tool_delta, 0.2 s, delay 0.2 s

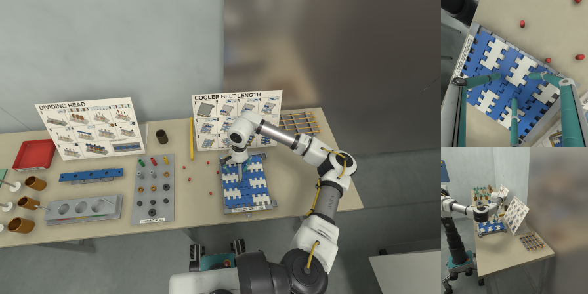R 75 943 385, 2 98 -18, -10 18 98, 74, tips 0 -44 200, 37 22 199, -37 21 199. Base. Head -6 60. Camera 994, 0 87 49, 100 0 0

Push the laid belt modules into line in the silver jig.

R500503502500500500501t500500500i500500500m500500500 B500500500
